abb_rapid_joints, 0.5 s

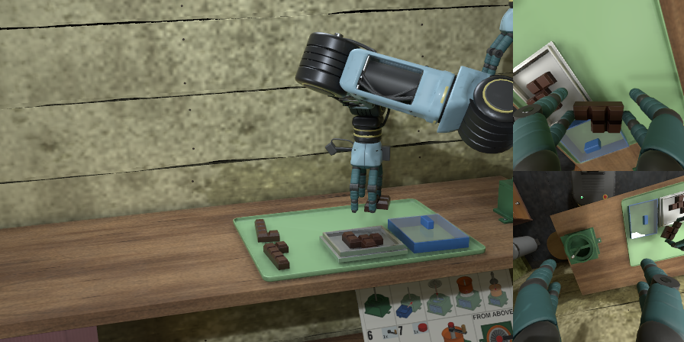R joints 130 -8 -112 49 137 -98 -38, 485 50 343, 0 0 -100, 0 100 0, 112, tips 19 -66 131, 19 66 131, -19 66 131, -19 -66 131. L joints -45 115 29 105 -77 68 11, 445 376 79, 0 0 -100, 96 -28 0, 84, tips 19 50 131, 19 -50 131, -19 -42 131, -19 42 131. Torso joints 699. Base. Camera -886 570 535, 96 3 -28, 2 -100 -4
T_ROB_R: MoveAbsJ [130.0,-7.7,-112.2,48.6,136.7,-98.2,-38.2], vmax, fine, tool0;
T_ROB_R: g_MoveTo 111.7;
T_ROB_R: Set_thumb [18.6,-65.9,131.1];
T_ROB_R: Set_index [18.6,65.7,131.2];
T_ROB_R: Set_middle [-18.6,65.7,131.2];
T_ROB_R: Set_ring [-18.6,-65.7,131.2];
T_ROB_L: MoveAbsJ [-44.9,114.5,28.8,104.8,-77.4,68.0,11.0], vmax, fine, tool0;
T_ROB_L: g_MoveTo 83.7;
T_ROB_L: Set_thumb [18.6,49.9,131.0];
T_ROB_L: Set_index [18.6,-50.0,131.2];
T_ROB_L: Set_middle [-18.6,-41.9,131.4];
T_ROB_L: Set_ring [-18.6,42.3,131.4];
Set_torso [698.8];
Set_base [0.0,0.0,0.0];

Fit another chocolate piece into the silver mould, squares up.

T_ROB_R: Set_thumb [18.6,-65.8,131.2];
T_ROB_L: MoveAbsJ [-36.2,100.6,23.8,110.8,-86.6,75.4,-44.4], vmax, fine, tool0;
T_ROB_L: g_MoveTo 84.0;
T_ROB_L: Set_thumb [18.6,49.7,131.0];
T_ROB_L: Set_index [18.6,-50.1,131.2];
T_ROB_L: Set_middle [-18.6,-29.4,131.1];
T_ROB_L: Set_ring [-18.6,29.8,131.0];
